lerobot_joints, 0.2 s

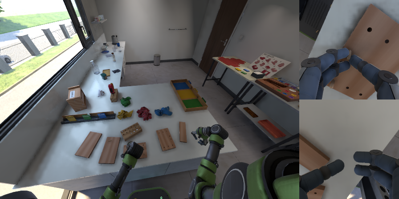R joints 40 3 104 37 -95 112, 434 -437 904, -3 -1 -100, -82 -58 3, 14, tips 0 -16 130, 12 15 130, -12 14 130. L joints -33 -11 111 -32 -83 -121, 390 84 865, -7 0 -100, 88 47 -6, 0, tips 0 8 145, 12 -9 146, -12 -5 145. Torso joints 699. Base. Head -6 43. Camera 114 -10 1710, 72 -7 -69, -10 -99 0
{"right_j1.pos": 40.1, "right_j2.pos": 2.8, "right_j3.pos": 103.9, "right_j4.pos": 37.1, "right_j5.pos": -94.7, "right_j6.pos": 111.9, "right_grip.pos": 11, "right_thumb_x.pos": 0.0, "right_thumb_y.pos": -16.0, "right_thumb_z.pos": 129.5, "right_index_x.pos": 11.5, "right_index_y.pos": 14.9, "right_index_z.pos": 130.4, "right_middle_x.pos": -11.5, "right_middle_y.pos": 14.4, "right_middle_z.pos": 130.5, "left_j1.pos": -32.9, "left_j2.pos": -10.7, "left_j3.pos": 111.4, "left_j4.pos": -32.4, "left_j5.pos": -83.4, "left_j6.pos": -120.6, "left_grip.pos": 0, "left_thumb_x.pos": 0.0, "left_thumb_y.pos": 8.0, "left_thumb_z.pos": 145.0, "left_index_x.pos": 11.5, "left_index_y.pos": -9.1, "left_index_z.pos": 146.5, "left_middle_x.pos": -11.5, "left_middle_y.pos": -4.6, "left_middle_z.pos": 144.8, "t1.pos": 699.1, "forward.pos": 0.0, "left.pos": 0.0, "turn_left.pos": 0.0, "pan.pos": -5.9, "tilt.pos": 43.3}

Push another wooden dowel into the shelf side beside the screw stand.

{"right_j1.pos": 40.1, "right_j2.pos": 2.7, "right_j3.pos": 103.9, "right_j4.pos": 37.1, "right_j5.pos": -94.7, "right_j6.pos": 111.9, "right_grip.pos": 11, "right_thumb_x.pos": 0.0, "right_thumb_y.pos": -16.0, "right_thumb_z.pos": 129.5, "right_index_x.pos": 11.5, "right_index_y.pos": 15.5, "right_index_z.pos": 130.9, "right_middle_x.pos": -11.5, "right_middle_y.pos": 13.9, "right_middle_z.pos": 129.9, "left_j1.pos": -32.9, "left_j2.pos": -10.7, "left_j3.pos": 111.3, "left_j4.pos": -32.4, "left_j5.pos": -83.3, "left_j6.pos": -120.5, "left_grip.pos": 2, "left_thumb_x.pos": 0.0, "left_thumb_y.pos": 11.4, "left_thumb_z.pos": 145.2, "left_index_x.pos": 11.5, "left_index_y.pos": -12.6, "left_index_z.pos": 146.8, "left_middle_x.pos": -11.5, "left_middle_y.pos": -7.6, "left_middle_z.pos": 144.8, "t1.pos": 699.1, "forward.pos": 0.1, "left.pos": 0.0, "turn_left.pos": 0.0, "pan.pos": -5.9, "tilt.pos": 43.3}
